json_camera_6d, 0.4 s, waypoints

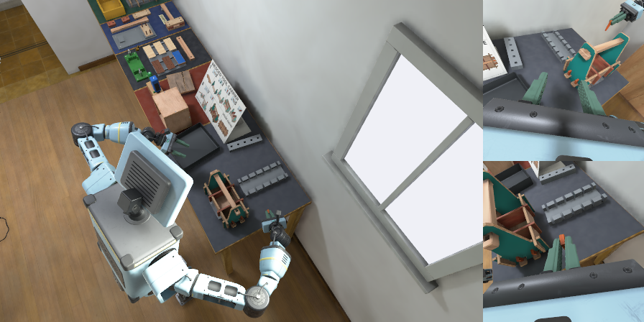R 137 263 1680, -17 -39 90, 98 -20 10, 8. L -302 -56 1795, 86 39 32, -20 86 -47, 56. Base. Camera 1791, 0 -48 -87
{"right": {"position": [0.137, 0.263, 1.680], "rotation": [-0.138, -0.899, -0.415, 0.975, -0.197, 0.102], "gripper": 0.008}, "left": {"position": [-0.302, -0.056, 1.795], "rotation": [0.461, -0.344, -0.818, -0.205, 0.856, -0.475], "gripper": 0.056}, "base": [0.000, 0.000, 0.000]}

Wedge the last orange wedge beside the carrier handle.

{"right": {"position": [0.023, 0.238, 1.625], "rotation": [-0.251, -0.853, -0.458, 0.903, -0.377, 0.205], "gripper": 0.000}, "left": {"position": [-0.302, -0.056, 1.795], "rotation": [0.462, -0.343, -0.818, -0.204, 0.856, -0.475], "gripper": 0.056}, "base": [0.000, 0.000, 0.000]}
